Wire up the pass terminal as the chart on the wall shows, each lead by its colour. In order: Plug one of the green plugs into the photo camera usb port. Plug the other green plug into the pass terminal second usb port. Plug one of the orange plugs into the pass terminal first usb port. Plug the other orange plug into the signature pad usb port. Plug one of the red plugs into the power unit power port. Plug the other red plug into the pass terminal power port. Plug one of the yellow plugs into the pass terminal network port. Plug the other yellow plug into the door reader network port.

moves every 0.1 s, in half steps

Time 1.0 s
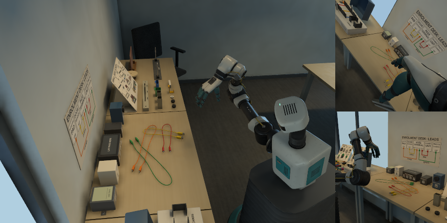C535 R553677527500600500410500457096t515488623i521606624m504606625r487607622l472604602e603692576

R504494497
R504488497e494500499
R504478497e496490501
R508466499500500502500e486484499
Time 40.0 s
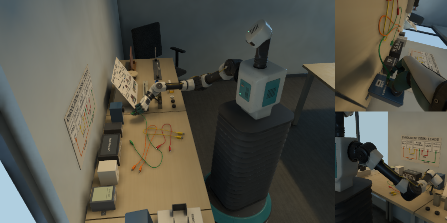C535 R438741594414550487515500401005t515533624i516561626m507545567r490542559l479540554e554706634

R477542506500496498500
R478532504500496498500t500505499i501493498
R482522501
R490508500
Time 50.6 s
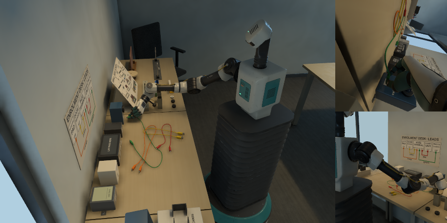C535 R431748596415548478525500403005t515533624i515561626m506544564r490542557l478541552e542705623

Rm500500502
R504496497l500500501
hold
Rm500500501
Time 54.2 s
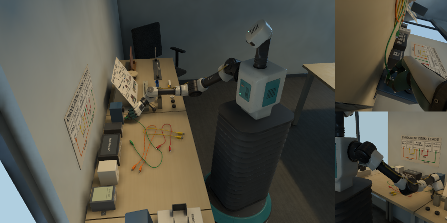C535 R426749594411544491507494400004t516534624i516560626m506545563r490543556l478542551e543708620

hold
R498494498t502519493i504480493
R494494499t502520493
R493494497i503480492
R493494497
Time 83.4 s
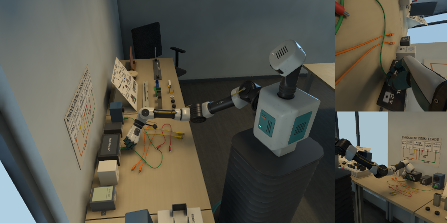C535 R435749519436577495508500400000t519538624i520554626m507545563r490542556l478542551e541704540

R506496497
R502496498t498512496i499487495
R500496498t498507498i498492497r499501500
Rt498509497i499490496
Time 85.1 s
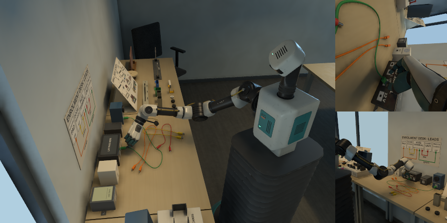C535 R438741518436576495508500400014t515527624i515567625m507543574r490540566l478539559e544705544

R532450497
R532456497
R522472497
R510488496
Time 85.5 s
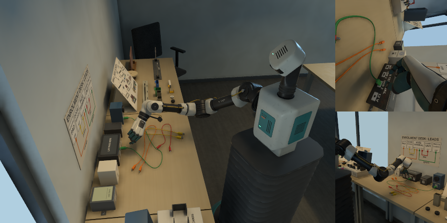C535 R443734518436576495508500400013t515527624i515567625m507543574r490540566l478539559e548705552

hold
hold
hold
hold
R514490496499510494500t500504500i500496500
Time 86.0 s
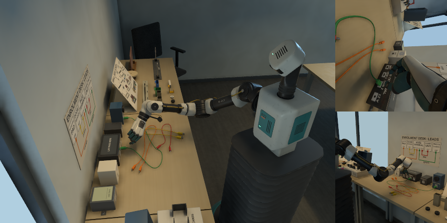C535 R443734518436576494508500400013t515527624i515567625m507543574r490540566l478539559e548705552

R523486490498518488500
R522486486497526482500t500504500i500496500
R516490485495530481500t500501500
R512492484493532479500t500504499i500496499
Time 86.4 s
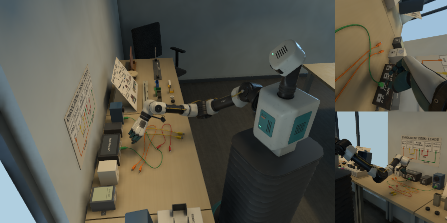C535 R447733516445583503490497400007t515531624i515563625m507543574r490540566l478539559e550707552

R510496484493530479500t500502500i500498500
R508496485491530481500t500504499i500495499
R508496485489532481500t501509497i502490497m500500497r500500498l501501498
R510496486489532481500t500501500i500499500m499500500r499500500l501500500
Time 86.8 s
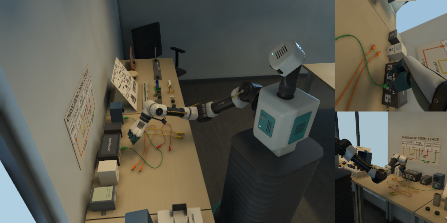C535 R449733513459591507468493406000t515535623i516557624m507543573r490540565l479539559e550709547

R508498487487532482500t501505499i501496499m500500499r500500499l500500499
R508498487487532482500t499496501i499504501m500500502r500500501l500500501
R508498487485532482500t499496501i499505501l500500501
R506498485483530484500t499495502
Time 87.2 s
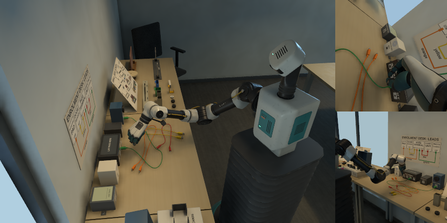C535 R451734510474596506445490417000t515536623i516557624m507543574r490540565l479539559e550711544

R506500487484530486500
R506500487482530487500
R508502487480532487500
R508502487480532489500
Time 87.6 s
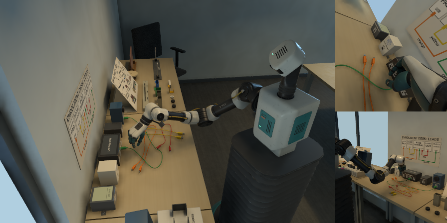C535 R452735507484599496427486434004t515533625i516560625m507543574r490540566l479539560e551713542

R508502489480530491500
R508502489479530493500
R508502489479530493500
R508504487477530494500
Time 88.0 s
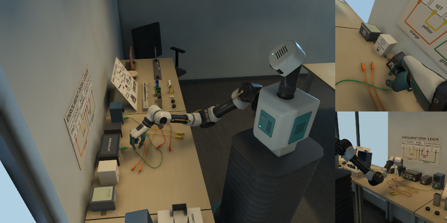C535 R453736504488598484413482455004t515533625i516560625m507543574r490540566l479539560e554716542

R508504487477530496500
R510506486477530497500
R510504488476530500500
R508504487476530500500
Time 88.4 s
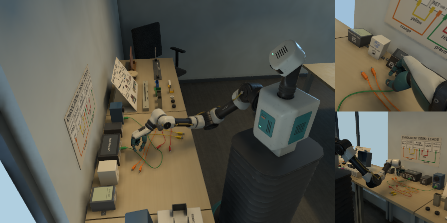C535 R454737501485594470405478478004t515533625i516560625m507543574r490540566l479539560e560719542

R508506487476530502500
R510508486476530504500
R512508486477530506500
R510508486477530508500
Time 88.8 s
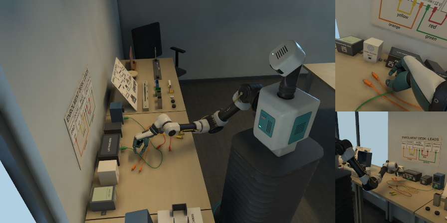C535 R455739498475587458404474504004t515533625i516560625m507543574r490540566l479539560e566724540

R510510486477530510500
R510512486477530510500
R510512484480530511500
R510518486483526511500
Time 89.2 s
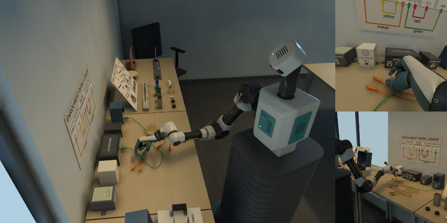C535 R456742495459578452409470530004t515533625i516561625m507543574r490540566l479539560e575730532

R508520489487518508500
R505512493493510505500
hold
hold
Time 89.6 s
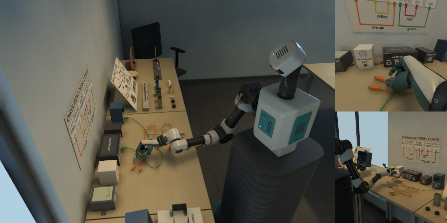C535 R457745494451573452414468539004t515533625i516560625m507543574r490540566l479539560e578732528

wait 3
R502496498
R500498498
hold
hold
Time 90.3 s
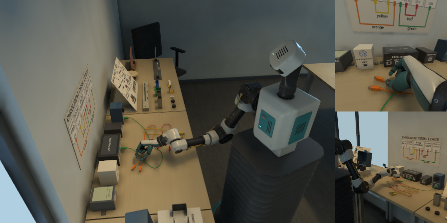C535 R457745494451573452414468539004t515533625i516560625m507543574r490540566l479539560e578732528

hold
R498502484
R491508469
R488512463498502500500
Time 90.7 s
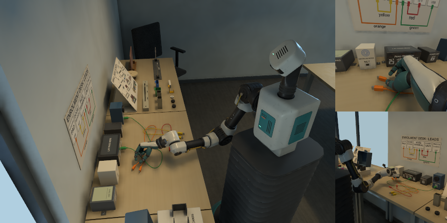C535 R455747490451573452414468539004t515533625i516560625m507543574r490540566l479539560e577732524

R489512469
R494514477
R498514484
R501514494
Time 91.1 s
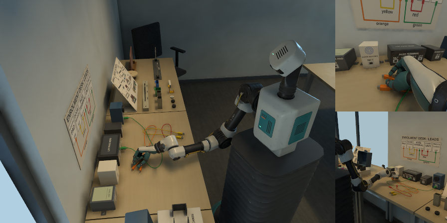C535 R453750485451572452414468540003t515534624i516560625m507543574r490540566l479539560e576733518

R500510498
R498506502503500506500
R494504503506500509500t498496500
R493504505506500509500
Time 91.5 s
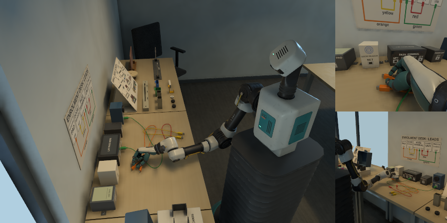C535 R452751486448571453416464539002t516535624i516561625m507543574r490540566l479539560e576733518

R492504503503500508500t498496501
R492504503t498496501
R493504505499500496500t497496501i500500501
R491506507494500485500
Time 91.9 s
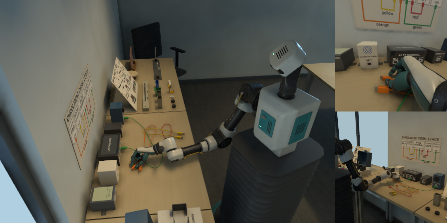C535 R450752487448571453415464539003t516534624i515561626m507543574r490540566l479539560e574732518

R489506508490500475500t497494500i500501500
R491502506487500470500t497494500
R492502501487500468500t497494500
R492504501487500466500t497495501
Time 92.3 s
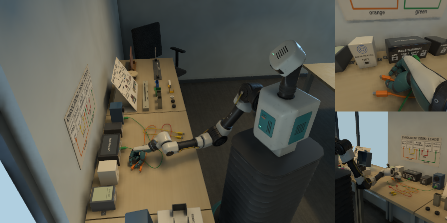C535 R448753488464576445410488542007t515531624i516561625m507543574r490540566l479539560e567729519

R494506503487500466500
R498504502490500477500
hold
Rt497497501
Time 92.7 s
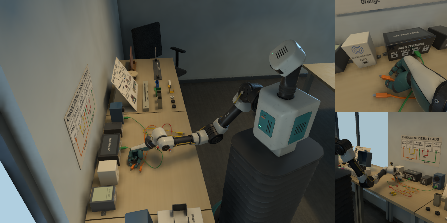C535 R447754488474576440409502542007t515530624i516562625m507543574r490540566l479539560e562726521

Rt498503500i500496500
Rt499504500
R502500498t500505500i500495500
Rt500506500i501495500
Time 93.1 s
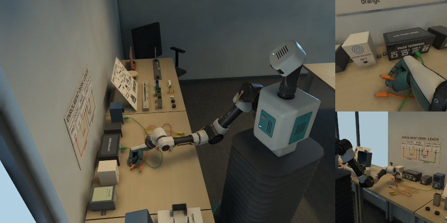C535 R448754488474576440409503542002t516533625i516557625m507543574r490540566l479539560e562727521

Rt499506500i500495500
Rt499502499i500497500
Rt499506498i500496498l500500499
Rt500510496i502492496m500500497r500500498l500500498
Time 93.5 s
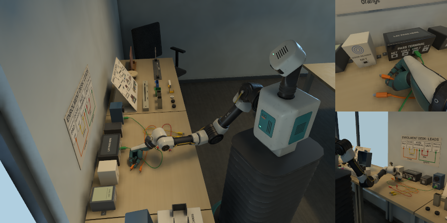C535 R448754488474576441409502542000t516534625i516556626m507543574r490540566l479539559e562726521

Rt500513495i502489495r500500497l501500497
Rt500512496m500500497
Rm500500497r500500497l501501497
Rm500500497r500500497
Rm500500497l500500498
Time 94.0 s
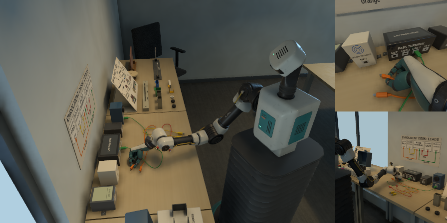C535 R448754488474576441409502542000t516535624i516555625m507544569r490540561l479540555e562726521

Rt500509498i501492498l500500499
Rt500503499i500497499m500500501r500500501l500500501
Rt500499500i500501500
Rt500497500i500504500
Rt500495500i499506500
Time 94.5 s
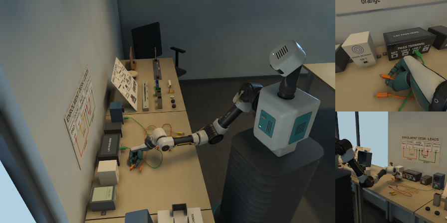C535 R448754488474576441409502542001t517533624i516556625m507544570r490540562l479540556e562726521

Rt499489500i499514500m500500502r500500502l500500502
Rt498488500i498515500l500499502
Rt498489500i499516501m500499503r500500502l500499502
Rt498493500i499512501m500500502r500500502l500500502
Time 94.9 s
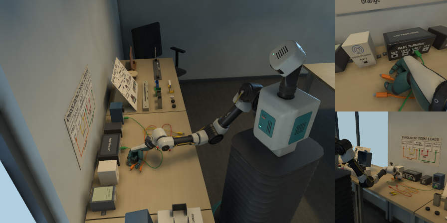C535 R448754488474576441409502542018t516522624i516568624m507543572r490540564l479539558e562726521

Ri499509501m499500502
Rt499504500i499503501r500500502
Rt500511499i500495500r500501500l501500500
Rt501516498i501490499m500500497r500500497l501500497
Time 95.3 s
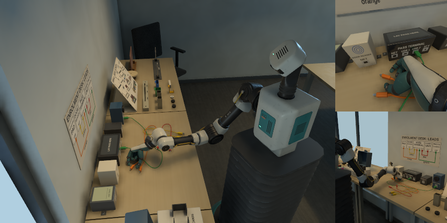C535 R448754488474576441409502542019t515523624i516572625m506543573r490540566l479540559e562727521

Rt501513498i501489498
R502500500t501508498i501490498m501500497r500500497
Rt500502499i500495499m500500497r500500497l500500498
Rt499497500i499500500m500500497l500500498
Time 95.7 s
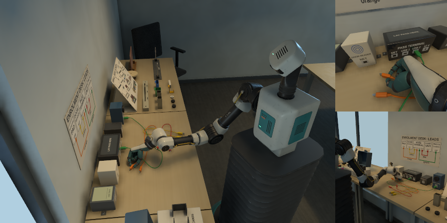C535 R448754488474576441409502542001t517536622i517561623m506543570r491540562l479540556e562727521

Rt499494501i499503501m500500497r500500497l500500498
Rt499490502i499507502m500501498r499501499l500501499
R504494499t499497502i499506502m500500502r499501501l500500501
R507478503503500506500t500504500i499500500
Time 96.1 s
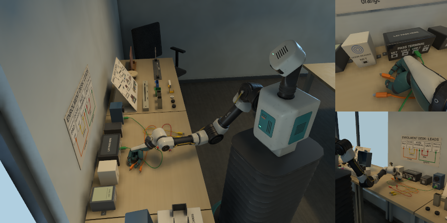C535 R448754488474576441409502542011t516528624i516564625m506544567r490540560l479540554e562727521

R511462506506500511500t500511498i500493498m500500501r500501500l501500500
R518456509509500519500t500511497i501490497m500500497r500501498l500501498
R523460515510500525500i501493498r500501497l501501498
R525468516510500527500t499495502i499503502m500500506r500499506l500499505
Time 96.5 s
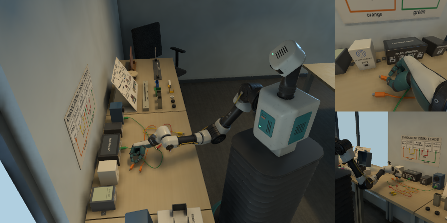C535 R450747491465576446410488542000t516540621i516557622m506544566r490541559l478541553e567729524

R525474516510500527500i499504503m500500508
R522488513510500525500
R518500509509500519500t500501500i500499500
R511504504504500510500t500499500i500499500
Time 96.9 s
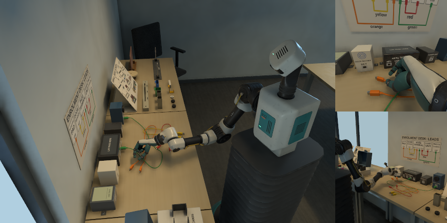C535 R454744494452573451413470540004t515533624i515561625m506543574r490540566l478539559e575731527

R504500501501500504500
R502498500t500498501
hold
R501498496
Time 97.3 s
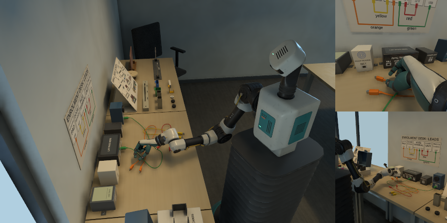C535 R454745494451573452414469540004t515532624i516560625m506543574r490540566l478539559e576732528

R496502485500502500500
R489508471
R487514468500502498500
R487516472
